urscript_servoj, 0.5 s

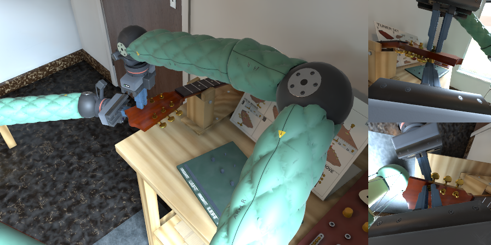R joints 123 9 -111 94 -58 74 165, 699 176 1024, 0 1 -100, 100 0 0, 9. L joints 78 66 -89 113 14 43 -113, 699 186 973, 6 -98 17, -100 -6 0, 0. Torso joints 516. Base. Camera 73 -295 1719, 62 33 -71, 46 -89 -1
servoj([2.1453, 0.1523, -1.9398, 1.6429, -1.0080, 1.2924, 2.8756]) # right
rq_move(234) # right
servoj([1.3589, 1.1587, -1.5576, 1.9677, 0.2510, 0.7577, -1.9663]) # left
rq_move(255) # left
set_torso([0.516])
set_base([0.000, 0.000, 0.0000])

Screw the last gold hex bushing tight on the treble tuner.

servoj([2.0666, 0.1774, -1.8436, 1.6407, -1.0900, 1.3735, 2.2750]) # right
rq_move(199) # right
servoj([1.3508, 1.1571, -1.5492, 1.9665, 0.2657, 0.7626, -1.9774]) # left
set_base([0.000, 0.000, -0.0001])
